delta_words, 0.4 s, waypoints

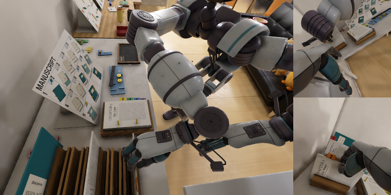R 6 464 112, -39 90 -19, -91 -41 -5, 7, tips 21 44 153, 30 71 155, 6 71 154. L 298 458 174, 0 100 0, 99 0 12, 119, tips 22 14 152, 30 -130 154, 6 -130 154. Base. Camera 614, 6 77 64, 100 -8 0

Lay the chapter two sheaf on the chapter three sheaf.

R right 0 tipaway 0 close 7t501507498i500493498m500496500 L tipaway 0 B500500500
